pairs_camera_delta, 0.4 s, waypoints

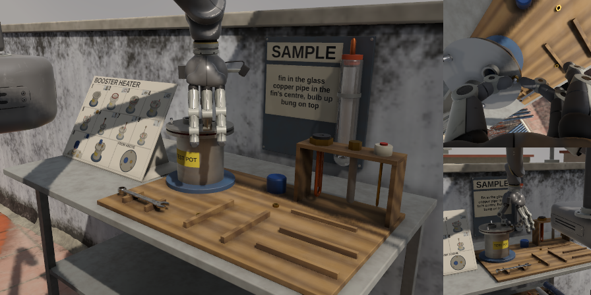R -35 -50 978, 1 95 32, 5 32 -95, 14, tips 0 -21 158, 30 98 174, 0 16 161, -30 98 175. Base. Camera 385, 0 -97 -26

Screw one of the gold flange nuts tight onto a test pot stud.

position x=+1 y=+1 z=+3 rotation rx=-2.7 ry=-48.1 rz=-14.3 grip=+1 thumb thumb_x=+0 thumb_y=+1 thumb_z=+1 index index_x=+0 index_y=+15 index_z=-9 middle middle_x=+0 middle_y=+1 middle_z=+0 ring ring_x=+0 ring_y=+13 ring_z=-8 | base forward=+0 left=+0 turn_left=+0.0
